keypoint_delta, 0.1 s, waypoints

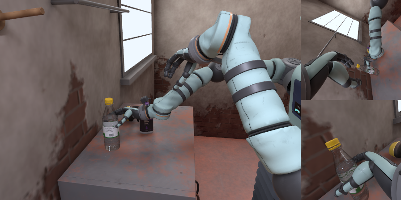R -153 360 769, -81 36 -46, -50 0 87, 81, tips 13 -11 103, 17 90 104, 3 90 105. L 58 142 562, -45 87 21, 25 35 -90, 44, tips 13 -11 104, 20 -67 105, 5 -67 105. Camera 1383, 0 33 94, 100 1 0

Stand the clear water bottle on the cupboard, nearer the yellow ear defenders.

R514487509498500504502500496t500501501i500501500m500500500 L499499501500500503503504496t500500500i500500500m500501500
